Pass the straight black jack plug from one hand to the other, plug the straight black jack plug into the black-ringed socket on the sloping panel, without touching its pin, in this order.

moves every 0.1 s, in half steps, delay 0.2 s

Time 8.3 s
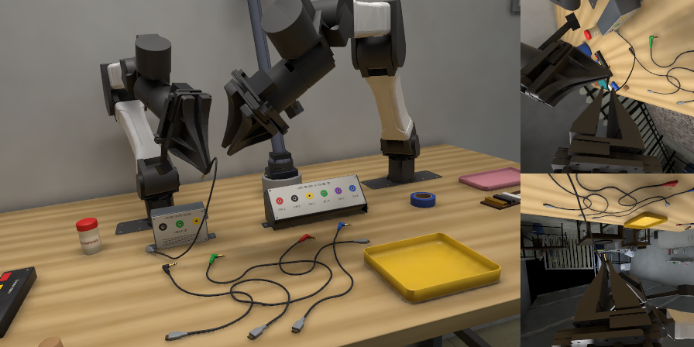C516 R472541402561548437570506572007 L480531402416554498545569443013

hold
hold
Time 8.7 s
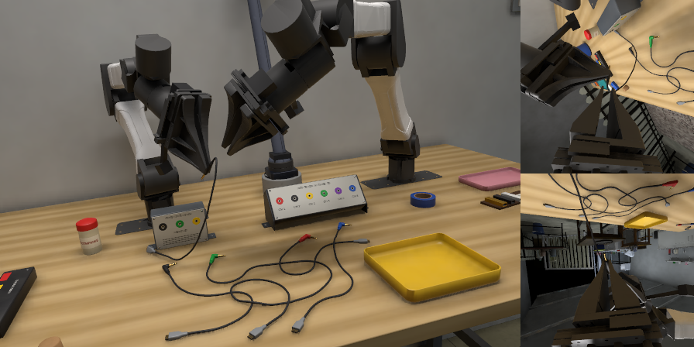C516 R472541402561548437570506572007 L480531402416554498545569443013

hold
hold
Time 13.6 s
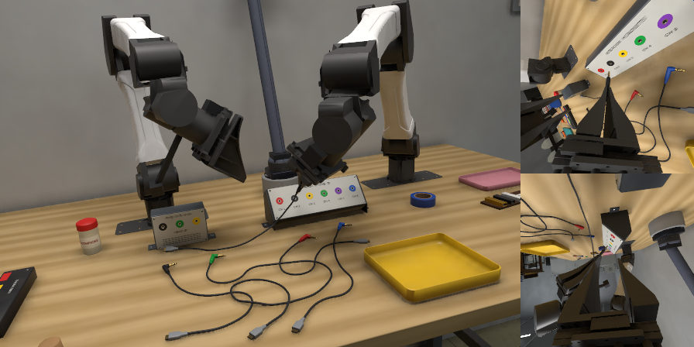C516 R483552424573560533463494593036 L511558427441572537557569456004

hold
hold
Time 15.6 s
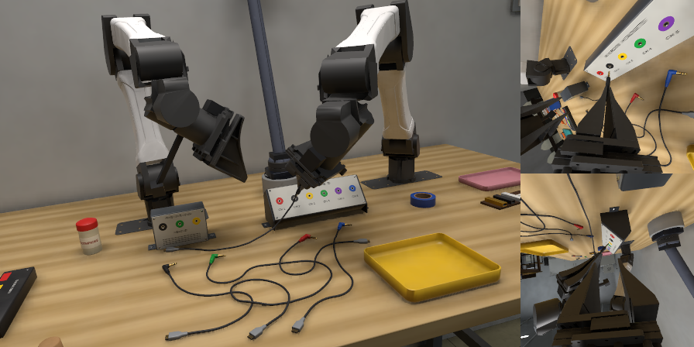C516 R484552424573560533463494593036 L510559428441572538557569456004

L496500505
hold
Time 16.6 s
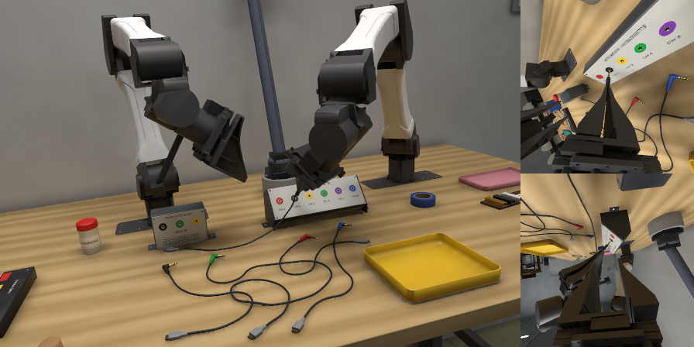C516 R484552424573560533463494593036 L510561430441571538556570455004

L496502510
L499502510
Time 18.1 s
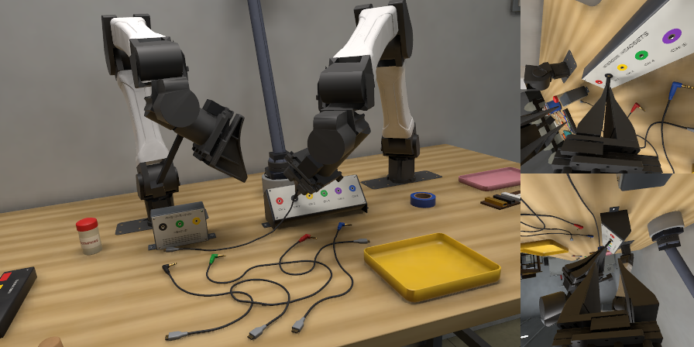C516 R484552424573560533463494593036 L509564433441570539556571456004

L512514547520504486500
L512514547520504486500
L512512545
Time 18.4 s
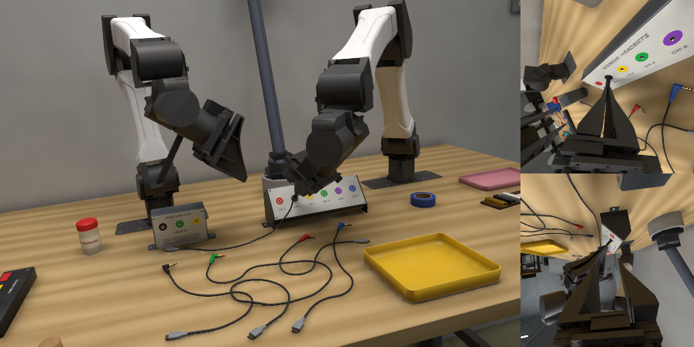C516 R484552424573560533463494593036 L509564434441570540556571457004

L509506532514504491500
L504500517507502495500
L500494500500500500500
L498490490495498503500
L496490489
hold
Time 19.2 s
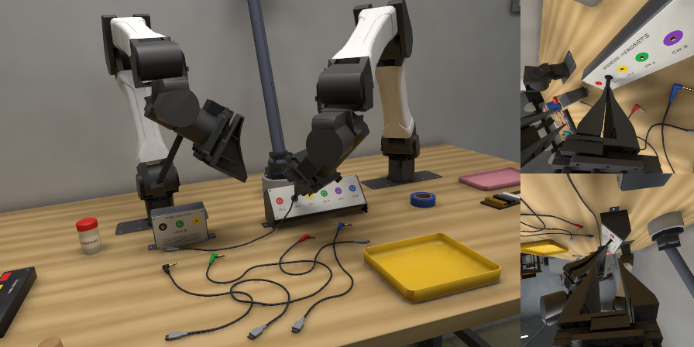C516 R484552424573560533463494593036 L509563433440571537555570456004

L496494502
L497496503503500503532
L497496503
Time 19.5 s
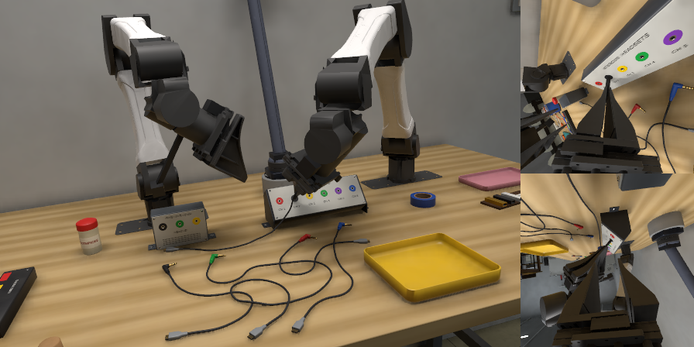C516 R484552424573560533463494593036 L509563432441571537556570455004

L497496503
hold
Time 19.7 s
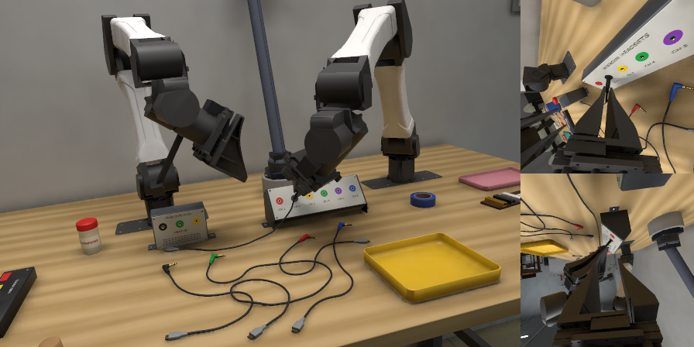C516 R484552424573560533463494593036 L509563433440571537556570455019

L500496500
L508488497
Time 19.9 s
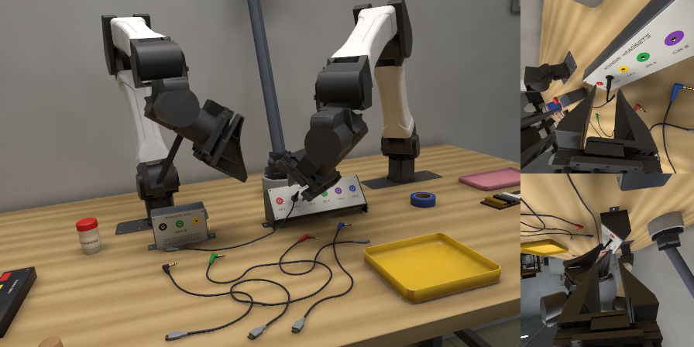C516 R484552424573560533463494593036 L509563433440571538556570456036

L518476492500500503500
L532466488495494506500
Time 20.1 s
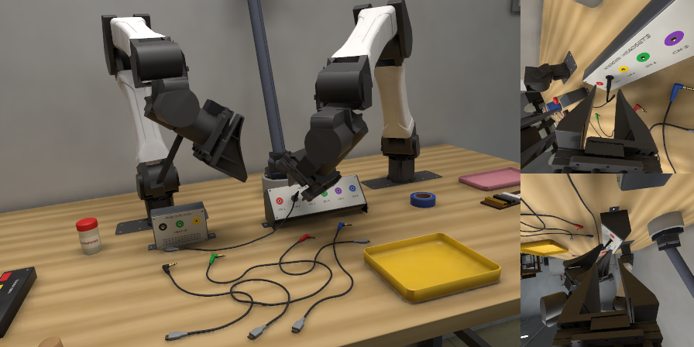C516 R484552424573560533463494593036 L509563433440571538556570456036

L544458486488486508500
L554456486482478511500
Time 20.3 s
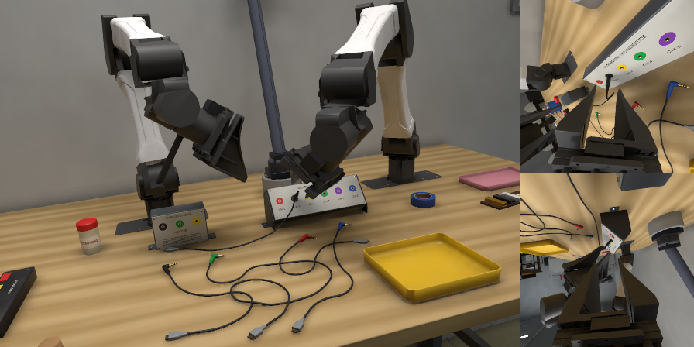C516 R484552424573560533463494593036 L511561432440571537556571456036

L556458488480476514500
L555460489480474514500
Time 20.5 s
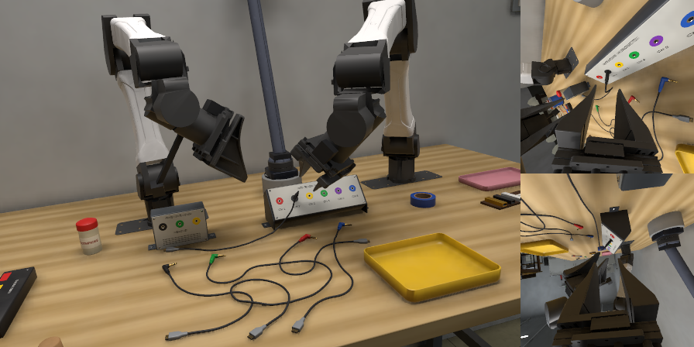C516 R484552424573560533463494593036 L516557430436571531556570456036

L555462489480472514500
L553462491478472516500
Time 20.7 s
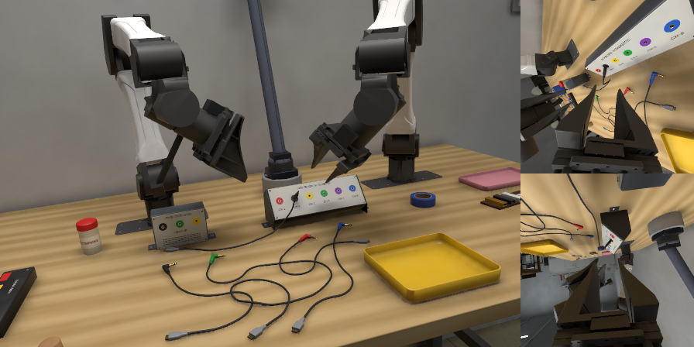C516 R484552424573560533463494593036 L521553429431570521557569455036

L553464491478472516500
L545468491481476513500
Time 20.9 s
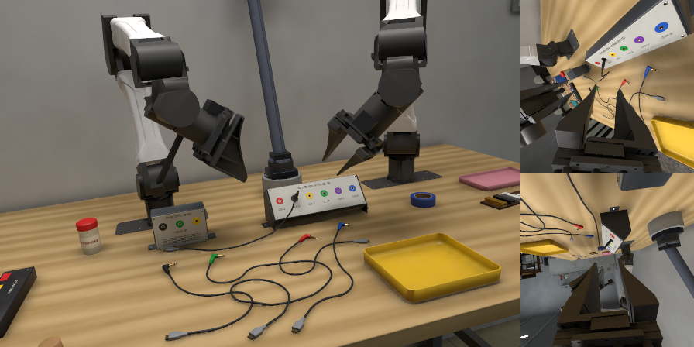C516 R484552424573560533463494593036 L526550428427568510558569456036

L536476492486482509500
L522484496492490506500
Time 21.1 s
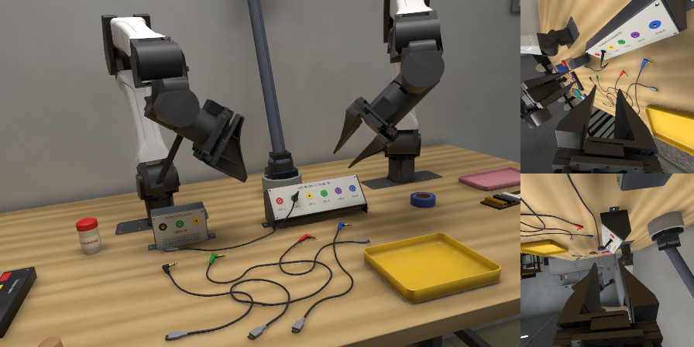C516 R484552424573560533463494593036 L531547427424564498559568456036

L510492498
hold
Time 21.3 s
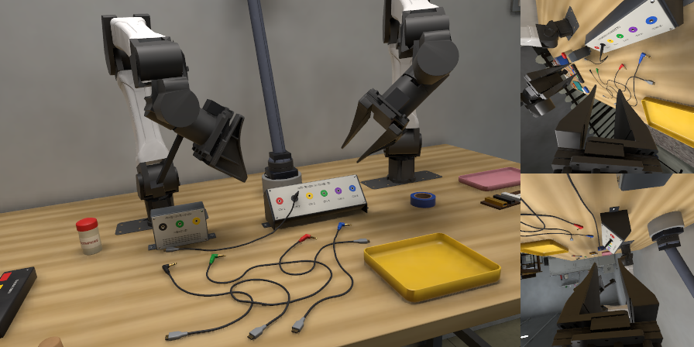C516 R484552424573560533463494593036 L534545426422563492559568456036

hold
hold
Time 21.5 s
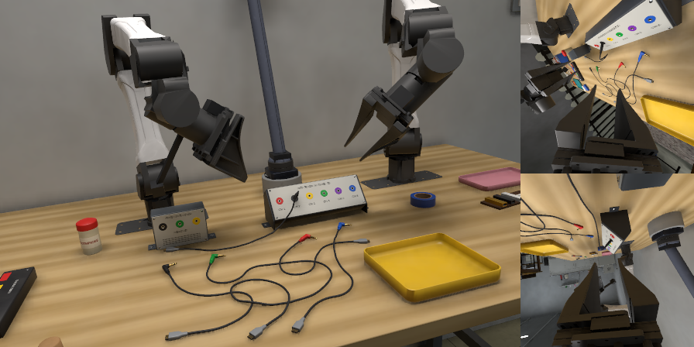C516 R484552424573560533463494593036 L535544426422562490559568457036

hold
hold
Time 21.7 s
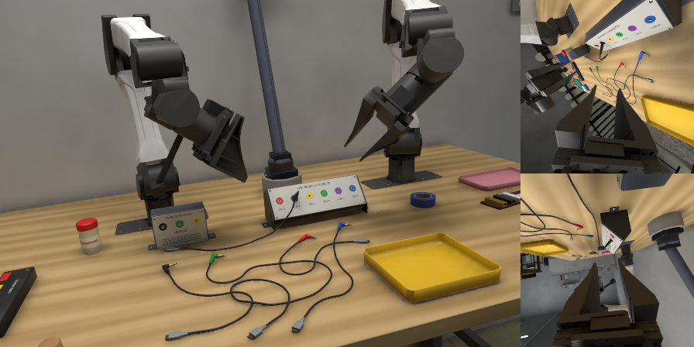C516 R484552424573560533463494593036 L535544426422562490559568457036

hold
hold
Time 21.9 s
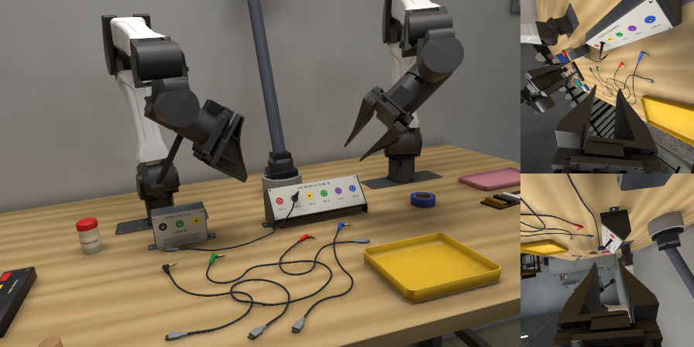C516 R484552424573560533463494593036 L535544426422562490559568457036

hold
hold
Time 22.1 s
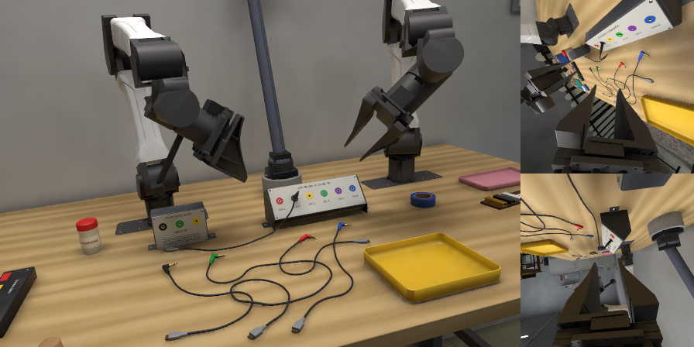C516 R484552424573560533463494593036 L535544426422562490559568457036

done
